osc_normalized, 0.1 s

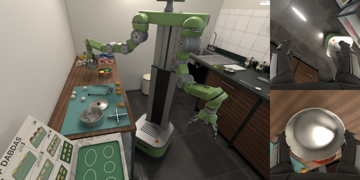R 142 -797 124, 0 0 -100, -97 -23 0, 126, tips 19 -83 143, 18 82 142, -18 83 141, -18 -83 142. L 343 452 84, 0 0 -100, 0 -100 0, 126, tips 18 74 147, 18 -74 147, -18 -74 147, -18 74 147. Base. Camera 1035 411 708, -70 -47 -54, -57 82 3

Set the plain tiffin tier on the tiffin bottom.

[-0.069, 0.125, -0.002, -0.011, -0.005, 0.001, -1.00, 0.000, 0.000, 0.000, 0.000, 0.000, 0.000, 0.000, 0.000, 0.000, 0.000, 0.000, 0.000, 0.000, 0.000, 0.000, 0.000, 0.000, 0.000, -1.00, 0.000, 0.000, 0.000, 0.000, 0.000, 0.000, 0.000, 0.000, 0.000, 0.000, 0.000, 0.000, 0.000, 0.000, 0.000]
